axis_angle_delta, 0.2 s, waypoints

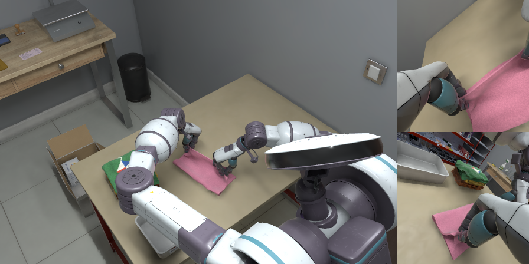R 614 -146 53, 3 2 -100, 73 69 4, 0, tips 20 47 153, 25 65 155, 5 62 154. L 829 -120 54, 7 20 -98, -15 97 19, 0, tips 22 -46 154, 30 -64 155, 6 -61 154. Base. Camera -140 536 1307, 57 -42 -70, -63 -77 -5

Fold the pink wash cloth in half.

right position: 0.0 0.2 0.3; thumb: 0.4 2.8 -1.1; index: 0.4 -2.2 -0.9; middle: 0.1 -0.8 -0.4
left position: -0.1 0.2 0.3; rotation: -0.81 -0.59 0.00 0.7; thumb: 0.2 -2.1 -0.8; index: -0.1 1.5 -0.6; middle: 0.0 0.5 -0.2
base: 0.0 0.0 0.0
